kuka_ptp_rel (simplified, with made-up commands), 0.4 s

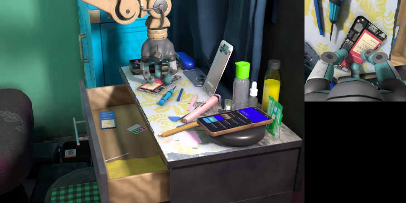R joints -57 74 119 -1 90 -132, 437 624 776, 1 0 -100, -99 -16 -1, 34, tips 0 -31 122, 23 13 120, -23 13 120. Torso joints 62. Camera 1159 -273 1224, -58 70 -42, 77 63 -3

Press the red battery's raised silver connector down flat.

PTP_REL {A1 0.32, A2 -0.34, A3 -3.99, A4 0.30, A5 0.06, A6 4.31}
GRIP(30.6)
SET_thumb({thumb_x 0.0, thumb_y 2.9, thumb_z -1.2})
